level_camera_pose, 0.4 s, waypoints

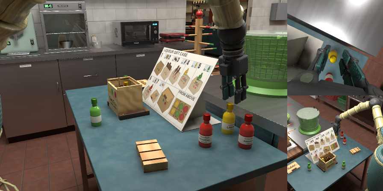R 317 272 785, 17 98 12, 53 1 -85, 38. Base. Camera 417, -1 32 95, 100 2 0
R579568446517598512553501415038 B500500500

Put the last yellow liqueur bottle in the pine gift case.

R579573446518598511552500415038
